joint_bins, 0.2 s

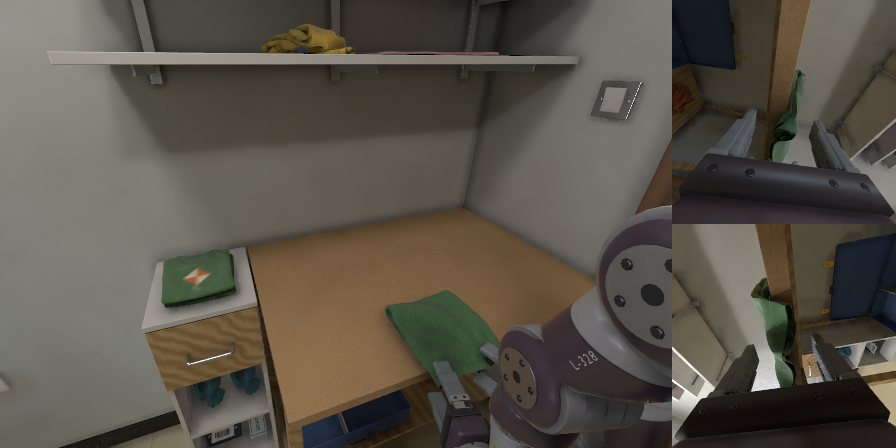R joints -30 70 73 47 17 -97 -88, 450 -36 778, 97 23 -5, -5 -2 -100, 75. L joints -16 69 76 49 0 -101 -90, 448 79 781, 96 -27 -5, 5 -1 100, 75. Torso joints 735. Base. Camera 156 399 1322, 83 -31 -46, -35 -94 0

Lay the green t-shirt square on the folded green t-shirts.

128 127 127 128 129 130 128 203 128 126 127 129 128 130 128 204 128 128 128 128
